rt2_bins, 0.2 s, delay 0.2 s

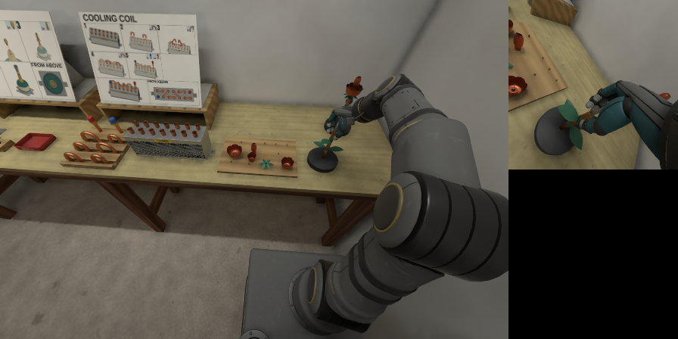R 491 -55 142, -3 3 -100, 95 30 -2, 22, tips 12 22 105, 20 57 106, 6 56 106. Camera 14 164 547, 61 5 -79, 8 -100 0

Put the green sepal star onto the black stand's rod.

0 128 128 145 125 126 128 185 128 128 128 128 128 128 128 128 128
